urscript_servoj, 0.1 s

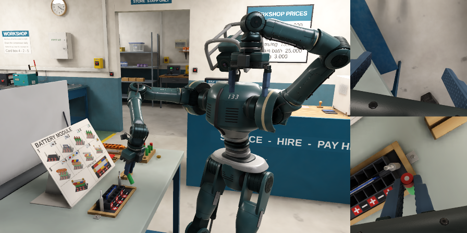R joints 100 35 -120 98 -98 78 138, 484 -226 93, 9 -30 -95, -96 -28 0, 17. L joints -8 138 44 99 -37 104 -141, 330 255 494, 0 0 -100, 0 100 0, 110. Torso joints 455. Base. Camera 1078 711 610, -67 -71 -23, -73 68 1
servoj([1.7417, 0.6023, -2.0914, 1.7097, -1.7105, 1.3634, 2.4103]) # right
rq_move(216) # right
servoj([-0.1425, 2.4086, 0.7621, 1.7276, -0.6371, 1.8087, -2.4614]) # left
rq_move(0) # left
set_torso([0.455])
set_base([0.000, 0.000, 0.0000])

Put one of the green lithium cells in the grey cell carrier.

servoj([1.7355, 0.3545, -2.1449, 1.5389, -1.8004, 1.4945, 2.4311]) # right
rq_move(255) # right
set_base([0.000, 0.000, 0.0001])
